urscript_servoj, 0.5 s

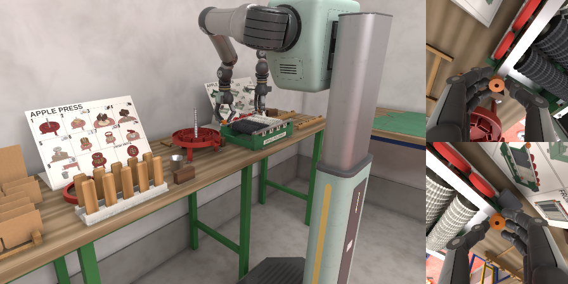R joints 82 58 -96 86 -78 -4 160, 530 -408 114, -1 0 -100, 75 -66 -1, 26, tips 0 -22 146, 23 17 146, 0 22 147, -23 14 145. L joints 100 -15 -130 69 -52 23 -152, 535 -100 112, 1 0 -100, -88 -48 -1, 27, tips 0 22 145, 23 -16 145, 0 -23 147, -23 -15 146. Torso joints 831. Base. Camera -422 929 499, 67 -66 -34, -71 -71 -1
servoj([1.4247, 1.0102, -1.6678, 1.5036, -1.3551, -0.0616, 2.7874]) # right
rq_move(203) # right
set_thumb([0.000, -0.022, 0.146]) # right
set_index([0.023, 0.017, 0.146]) # right
set_middle([0.000, 0.022, 0.147]) # right
set_ring([-0.023, 0.014, 0.145]) # right
servoj([1.7527, -0.2677, -2.2751, 1.2097, -0.9021, 0.4036, -2.6552]) # left
rq_move(200) # left
set_thumb([0.000, 0.022, 0.145]) # left
set_index([0.023, -0.016, 0.145]) # left
set_middle([0.000, -0.023, 0.147]) # left
set_ring([-0.023, -0.015, 0.146]) # left
set_torso([0.831])
set_base([0.000, 0.000, 0.0000])

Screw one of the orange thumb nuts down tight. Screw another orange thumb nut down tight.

servoj([1.4271, 1.0115, -1.6693, 1.5091, -1.3502, -0.0661, 2.7614]) # right
rq_move(176) # right
set_thumb([0.000, -0.028, 0.145]) # right
set_index([0.023, 0.025, 0.147]) # right
set_middle([0.000, 0.028, 0.147]) # right
set_ring([-0.023, 0.025, 0.146]) # right
servoj([1.7492, -0.2697, -2.2711, 1.2023, -0.9117, 0.4040, -2.6336]) # left
rq_move(182) # left
set_thumb([0.000, 0.028, 0.145]) # left
set_index([0.023, -0.025, 0.147]) # left
set_middle([0.000, -0.027, 0.147]) # left
set_ring([-0.023, -0.024, 0.147]) # left
